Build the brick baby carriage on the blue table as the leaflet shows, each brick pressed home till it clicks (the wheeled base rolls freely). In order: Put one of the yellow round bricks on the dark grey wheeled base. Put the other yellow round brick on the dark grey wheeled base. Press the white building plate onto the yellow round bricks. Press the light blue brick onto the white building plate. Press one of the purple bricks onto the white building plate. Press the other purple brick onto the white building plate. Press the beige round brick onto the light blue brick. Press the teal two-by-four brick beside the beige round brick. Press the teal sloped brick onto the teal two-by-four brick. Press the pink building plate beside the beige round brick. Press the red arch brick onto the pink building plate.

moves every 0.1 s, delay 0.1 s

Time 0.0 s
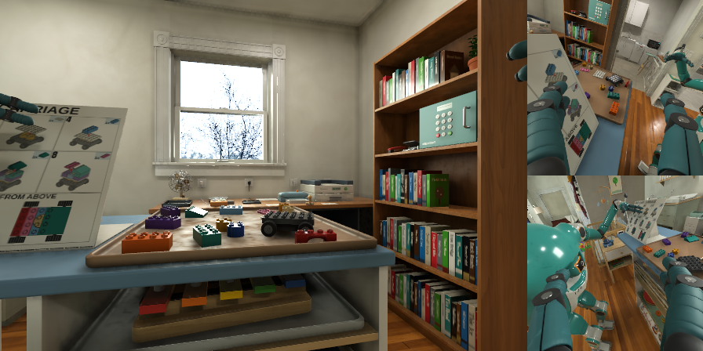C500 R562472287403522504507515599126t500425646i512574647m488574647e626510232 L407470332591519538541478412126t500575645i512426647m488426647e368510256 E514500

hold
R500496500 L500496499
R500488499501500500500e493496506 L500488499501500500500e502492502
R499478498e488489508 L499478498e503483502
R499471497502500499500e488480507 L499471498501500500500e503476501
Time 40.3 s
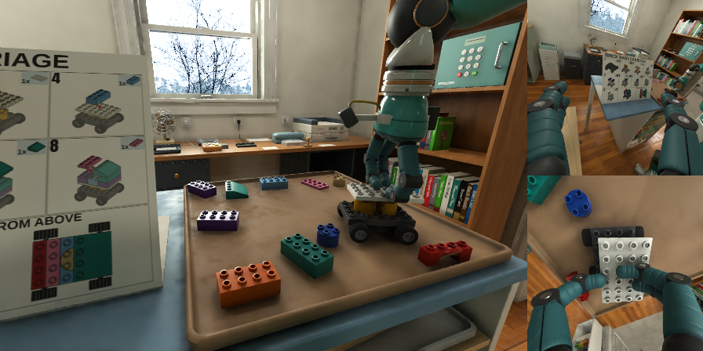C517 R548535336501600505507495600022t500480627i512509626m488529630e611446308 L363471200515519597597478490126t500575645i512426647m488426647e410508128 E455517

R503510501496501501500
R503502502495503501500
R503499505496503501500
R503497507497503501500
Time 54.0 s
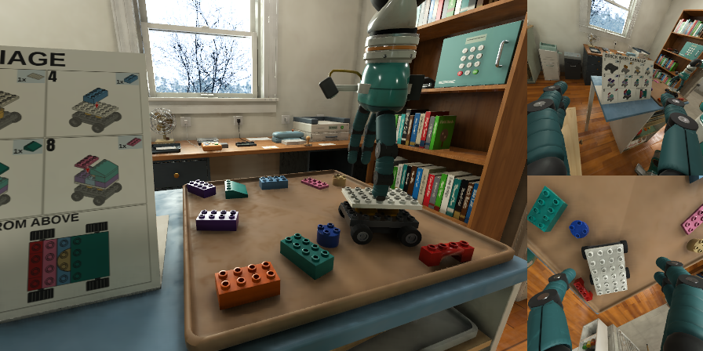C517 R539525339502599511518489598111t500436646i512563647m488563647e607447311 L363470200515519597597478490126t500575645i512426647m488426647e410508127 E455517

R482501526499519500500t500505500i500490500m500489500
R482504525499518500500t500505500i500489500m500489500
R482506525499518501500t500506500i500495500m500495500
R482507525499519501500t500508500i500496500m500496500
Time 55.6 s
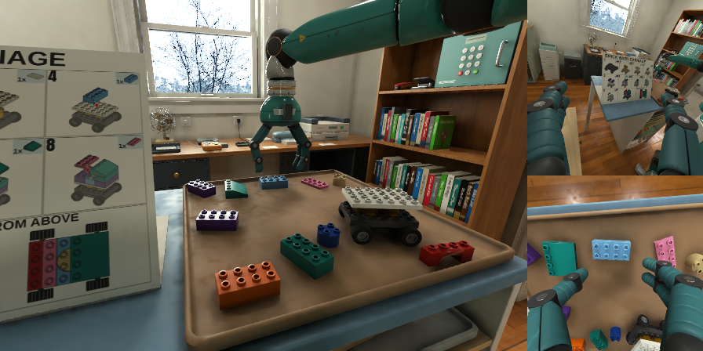C517 R509535380501600500595499530077t500453645i512546647m488546647e566468335 L363470200514519597597478490126t500575645i512426647m488426647e410508127 E455517

R497502504501503500500
hold
hold
R501509501500499500500
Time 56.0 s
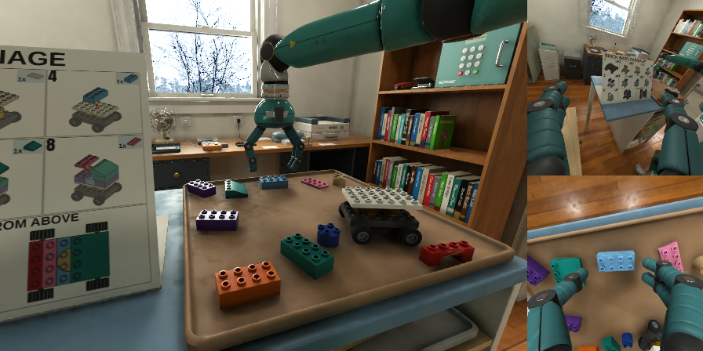C517 R506536385500600500598500520077t500453645i512546647m488546647e562470335 L363470200515519597597478490126t500575645i512426647m488426647e410508127 E455517

R500518502
R500521502500499500500
R500516501
R500509500
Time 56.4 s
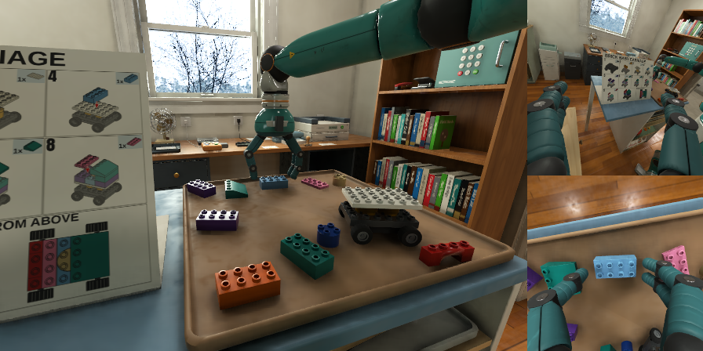C517 R506542385500600500598500522077t500453645i512546647m488546647e561472335 L363471200515519597597478490126t500575645i512426647m488426647e410508127 E455517

R500503500
hold
Rt500504500i500496500m500496500
Rt500505500i500495500m500495500
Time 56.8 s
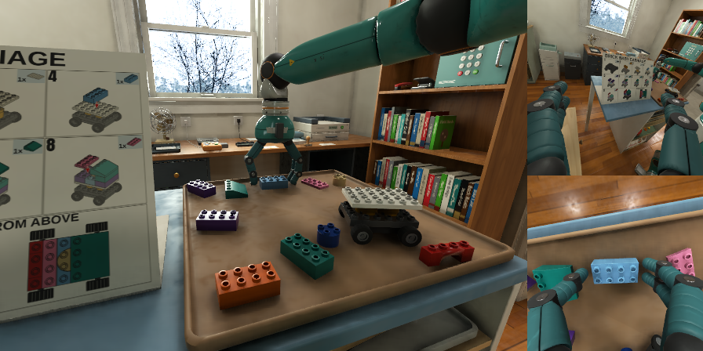C517 R507545385500600500598500522076t500453645i512546647m488546647e561474335 L363470200515519597597478490126t500575645i512426647m488426647e410508127 E455517

Rm500495500
Rt500505500i500495500m500495500
Rt500505500i500495500m500495500
Rt500505500i500495500m500495500
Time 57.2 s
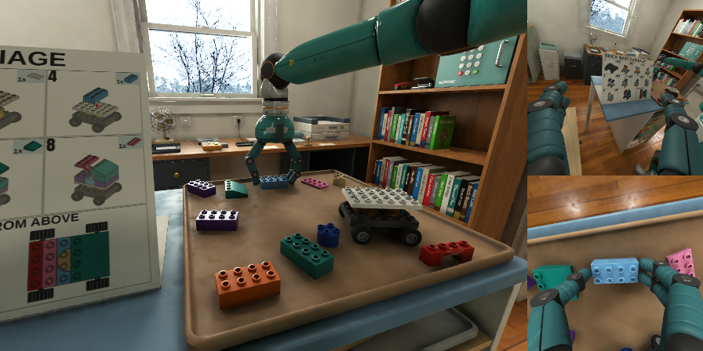C517 R507545385500600500598500522065t500459645i512540647m488540647e561474335 L363470200515519597597478490126t500575645i512426647m488426647e410508127 E455517

Rt500505500i500495500m500495500
Rt500504500i500497500m500497500
Rt500513498i500491499m500491499
Rt500522495i500484497m500484497
Rt500524494i500481496m500482496
Rt500524494i500480496m500480496
Rt500524494
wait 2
R503488497500498500500
